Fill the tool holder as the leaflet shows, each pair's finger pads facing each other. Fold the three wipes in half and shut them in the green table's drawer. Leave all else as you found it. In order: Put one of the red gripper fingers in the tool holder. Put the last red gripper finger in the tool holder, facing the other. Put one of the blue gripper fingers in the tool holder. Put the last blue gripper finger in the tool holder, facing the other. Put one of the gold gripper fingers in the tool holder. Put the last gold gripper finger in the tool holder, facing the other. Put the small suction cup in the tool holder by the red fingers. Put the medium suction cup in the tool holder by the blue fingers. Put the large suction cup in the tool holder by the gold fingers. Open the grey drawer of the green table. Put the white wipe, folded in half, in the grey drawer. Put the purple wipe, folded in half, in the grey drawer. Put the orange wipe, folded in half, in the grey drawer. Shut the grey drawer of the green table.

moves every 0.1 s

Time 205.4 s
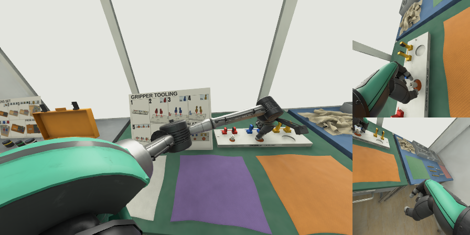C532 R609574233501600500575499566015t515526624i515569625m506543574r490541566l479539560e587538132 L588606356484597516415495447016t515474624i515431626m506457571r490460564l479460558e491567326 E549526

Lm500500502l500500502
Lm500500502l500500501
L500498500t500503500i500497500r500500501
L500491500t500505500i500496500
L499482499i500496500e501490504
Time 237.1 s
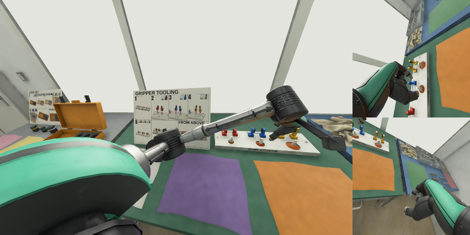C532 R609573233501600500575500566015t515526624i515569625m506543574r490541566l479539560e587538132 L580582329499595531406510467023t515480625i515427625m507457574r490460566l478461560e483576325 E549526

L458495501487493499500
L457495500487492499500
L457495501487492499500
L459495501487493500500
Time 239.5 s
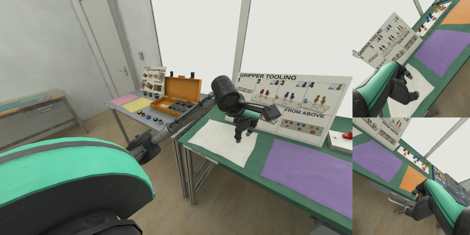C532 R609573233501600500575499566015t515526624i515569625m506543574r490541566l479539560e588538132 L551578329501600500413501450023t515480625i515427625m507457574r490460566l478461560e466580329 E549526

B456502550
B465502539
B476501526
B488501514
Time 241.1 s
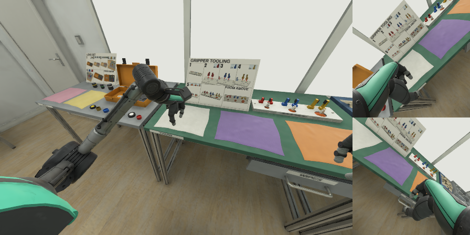C539 R588571292501600500527499596015t515526624i515569625m506543574r490541566l479539560e624535194 L487575340500600500454500411023t515480625i515427625m507457574r490460566l478461560e413577290 E516530

E348520
E360518
E381515
E411511
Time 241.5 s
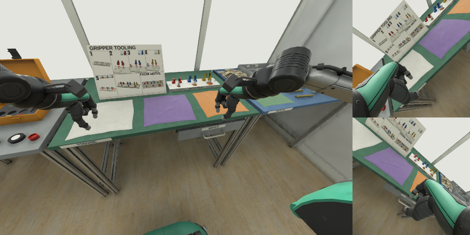C544 R538569330500600501470499595015t515526624i515569625m506543574r490541566l479539560e621534268 L427574316500600500510500401023t515480625i515427625m507457574r490460566l478461560e392575233 E482534

E445507
hold
hold
hold
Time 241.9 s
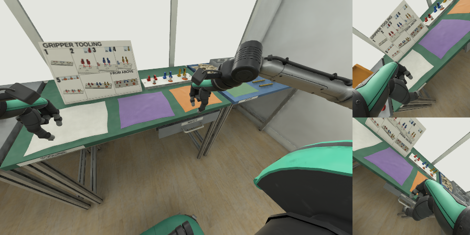C544 R523569334500600501457499590015t515526624i515569625m506543574r490541566l479539560e614534285 L415574305500600500524500403023t515480625i515427625m507457574r490460566l478461560e392575218 E474535

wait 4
Rt500497501i500504502m500500504r500499501
Rt500486502i500516502m499502518r500496510l500500502
Rt500473501i503527501m498521541r499505535l501499522
Rt500468498i505527498m496554546r497537553l498520545
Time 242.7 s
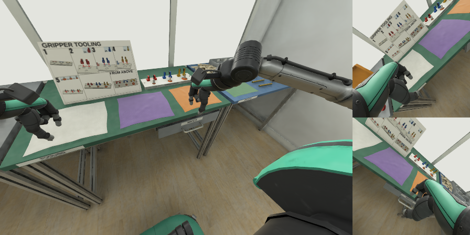C544 R523569334500600501457499590028t515518626i515579627m506543585r490537572l479539561e614534285 L415574305500600500524500403023t515480625i515427625m507457574r490460566l478461560e392575218 E474535

Rt500475497i504520497m498554532r498565544l491554543
Ri504511497m500538510r499556521l492560522
Rm501520500r498533502l494545498
Rm501510499r499514498l501517494
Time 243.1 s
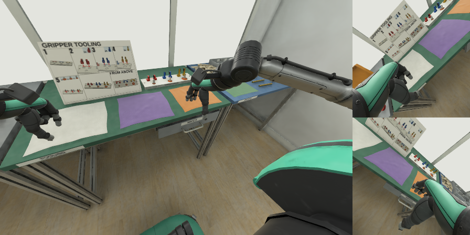C544 R523569334500600501457499590096t515488623i521605624m504601626r488600623l471596606e614534285 L415574305500600500524500403023t515480625i515427625m507457574r490460566l478461560e392575218 E474535

Rl501508496
Ri500501500 Lt500501500i500498501m500500502
Lt500509501i501489502m499501512r500500504l501501501
Lt500520501i502481501m498487534r499497528l501502516
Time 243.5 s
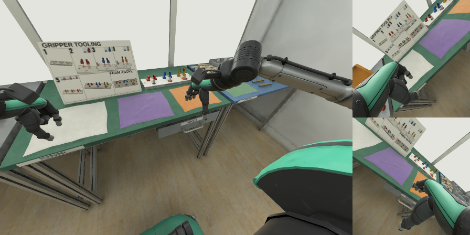C544 R523569334500600501457499590096t515488623i521606624m504606625r487607622l472604602e614534285 L415574305500600500524500403026t515482625i515423626m506457577r490460567l479461560e392575218 E474535

Lt500528499i502474499m496457547r497469552l499488540
Lt500524497i505479497m498445537r497444550l494456546
Li504487497m500454516r498437526l492435526
Lm501473502r500462505l493451505
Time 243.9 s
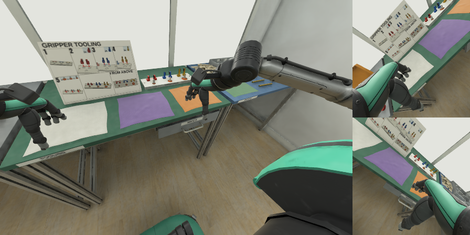C544 R523569334500600501457499590096t515488623i521606624m504606625r487607622l472604602e614534285 L415574305500600500524500403093t515510623i520399626m503406626r487411624l474423610e392575218 E474535

Lm501487500r501482498l499474493
Lt500501500m500494500l500491495
Lr500497499
hold
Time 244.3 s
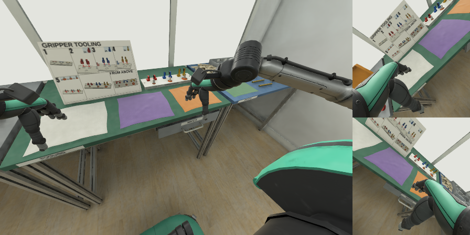C544 R523569334500600501457499590096t515488623i521606624m504606625r487607622l472604602e614534285 L415574305500600500524500403096t515512623i520398625m504394625r488393622l472397602e392575218 E474535

Ll501501501
Ll501501501
hold
Ll500499499
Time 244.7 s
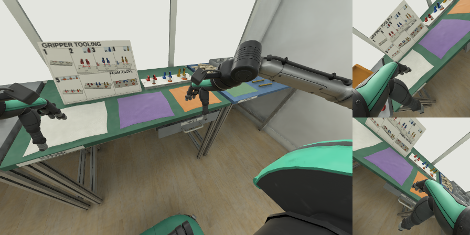C544 R523569334500600501457499590096t515488623i521606624m504606625r487607622l472604602e614534285 L415574305500600500524500403096t515512623i520398625m504394625r488393621l473398603e392575218 E474535

hold
hold
Li501496499
hold
hold
